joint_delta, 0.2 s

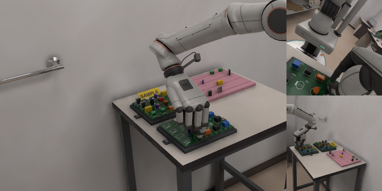R joints -20 26 89 -30 127 157, 454 187 43, -6 -1 -100, -100 6 6, 0, tips 22 56 176, 23 81 178, 10 64 89, -14 61 80, -32 59 72. Torso joints 348. Base. Camera -331 739 654, 81 -39 -44, -46 -88 -8

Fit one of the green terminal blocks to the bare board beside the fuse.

R499501504503492502500t505544477i509455476m500500500r500500500l501500500 T499 B500500500
